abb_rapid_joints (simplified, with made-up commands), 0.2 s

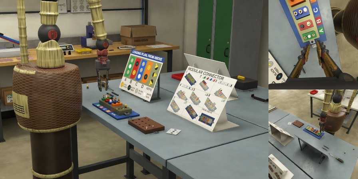R joints 15 3 52 115 -5 10 -69, 353 -91 113, -1 -1 -100, -86 51 0, 25. Torso joints 413. Base. Camera -1178 -1857 725, 69 67 -26, 70 -72 0
MoveAbsJ [15.2,3.2,52.0,114.6,-4.9,10.4,-69.4], v10, fine, tool0;
g_MoveTo 24.7;
Set_torso [413.2];
Set_base [0.0,0.0,0.0];

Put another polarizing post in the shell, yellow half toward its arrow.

MoveAbsJ [5.4,4.0,52.3,114.8,-1.8,8.9,-54.8], v300, fine, tool0;
